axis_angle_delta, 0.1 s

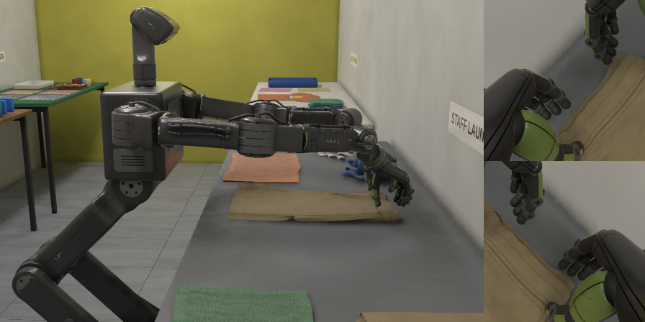R 698 -59 57, -1 16 -99, 93 37 5, 43, tips 15 18 125, 21 76 125, 4 76 125, -12 77 122, -28 79 109. L 697 64 59, 1 -14 -99, -93 37 -6, 44, tips 15 -18 125, 21 -76 125, 4 -77 126, -12 -76 122, -28 -79 109. Base. Camera 435 -1586 539, -9 97 -24, 100 9 -1

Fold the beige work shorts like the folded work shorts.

right position: 0.0 0.0 -2.0; rotation: -0.42 -0.52 -0.74 0.7; gripper: 4.3; thumb: 0.0 0.0 0.0; index: 0.0 0.0 0.1; middle: 0.0 0.0 0.0; ring: 0.0 0.1 0.0; little: 0.0 0.0 0.0
left position: 0.0 -0.1 -2.1; gripper: 4.4; thumb: 0.0 0.0 0.0; index: 0.0 0.0 0.0; middle: 0.0 0.1 0.0; ring: 0.0 0.0 0.0; little: 0.0 0.0 0.0
base: 0.0 0.0 0.0
